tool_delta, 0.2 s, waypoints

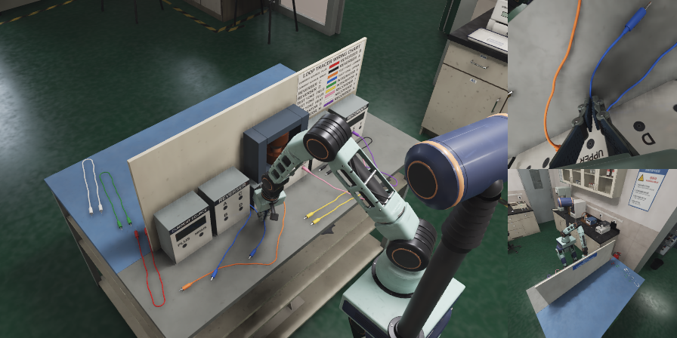R 35 1248 1020, -12 96 24, -90 0 -43, 2. Base. Camera 2096, 0 70 71, 100 0 0

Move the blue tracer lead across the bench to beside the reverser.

R500500502500500500498 B500500500
